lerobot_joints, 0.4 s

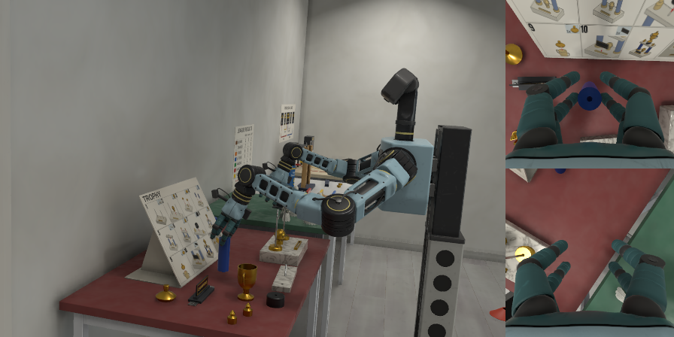R joints 48 49 -41 102 63 -84 94, 560 -232 163, 37 20 -91, 54 -84 3, 60, tips 19 -38 131, 19 38 131, -19 38 131, -19 -39 131. L joints 45 51 -38 94 -127 83 -65, 586 322 138, 41 -1 -91, -3 -100 0, 27, tips 19 22 131, 19 -21 131, -19 -24 132, -19 23 132. Torso joints 642. Base. Camera 120 1843 587, 24 -96 -14, -97 -25 6
{"right_j1.pos": 48.3, "right_j2.pos": 49.5, "right_j3.pos": -40.9, "right_j4.pos": 102.0, "right_j5.pos": 62.9, "right_j6.pos": -83.9, "right_j7.pos": 94.1, "right_grip.pos": 53, "right_thumb_x.pos": 18.6, "right_thumb_y.pos": -37.9, "right_thumb_z.pos": 131.0, "right_index_x.pos": 18.6, "right_index_y.pos": 38.1, "right_index_z.pos": 131.0, "right_middle_x.pos": -18.6, "right_middle_y.pos": 37.5, "right_middle_z.pos": 131.0, "right_ring_x.pos": -18.6, "right_ring_y.pos": -38.8, "right_ring_z.pos": 131.5, "left_j1.pos": 45.1, "left_j2.pos": 50.9, "left_j3.pos": -37.7, "left_j4.pos": 94.3, "left_j5.pos": -126.5, "left_j6.pos": 82.9, "left_j7.pos": -65.3, "left_grip.pos": 24, "left_thumb_x.pos": 18.6, "left_thumb_y.pos": 21.6, "left_thumb_z.pos": 131.1, "left_index_x.pos": 18.6, "left_index_y.pos": -21.1, "left_index_z.pos": 130.6, "left_middle_x.pos": -18.6, "left_middle_y.pos": -23.8, "left_middle_z.pos": 132.1, "left_ring_x.pos": -18.6, "left_ring_y.pos": 23.4, "left_ring_z.pos": 132.2, "t1.pos": 641.6, "forward.pos": 0.0, "left.pos": 0.0, "turn_left.pos": 0.0}

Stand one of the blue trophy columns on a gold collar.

{"right_j1.pos": 48.3, "right_j2.pos": 49.5, "right_j3.pos": -40.9, "right_j4.pos": 102.0, "right_j5.pos": 63.0, "right_j6.pos": -83.9, "right_j7.pos": 94.1, "right_grip.pos": 54, "right_thumb_x.pos": 18.6, "right_thumb_y.pos": -37.7, "right_thumb_z.pos": 131.0, "right_index_x.pos": 18.6, "right_index_y.pos": 38.4, "right_index_z.pos": 131.1, "right_middle_x.pos": -18.6, "right_middle_y.pos": 37.5, "right_middle_z.pos": 131.0, "right_ring_x.pos": -18.6, "right_ring_y.pos": -38.4, "right_ring_z.pos": 131.5, "left_j1.pos": 52.6, "left_j2.pos": 44.3, "left_j3.pos": -38.3, "left_j4.pos": 101.2, "left_j5.pos": -124.1, "left_j6.pos": 94.3, "left_j7.pos": -65.1, "left_grip.pos": 24, "left_thumb_x.pos": 18.6, "left_thumb_y.pos": 21.3, "left_thumb_z.pos": 131.2, "left_index_x.pos": 18.6, "left_index_y.pos": -21.5, "left_index_z.pos": 130.7, "left_middle_x.pos": -18.6, "left_middle_y.pos": -17.8, "left_middle_z.pos": 130.1, "left_ring_x.pos": -18.6, "left_ring_y.pos": 18.0, "left_ring_z.pos": 130.5, "t1.pos": 641.3, "forward.pos": 0.1, "left.pos": 0.2, "turn_left.pos": 0.0}
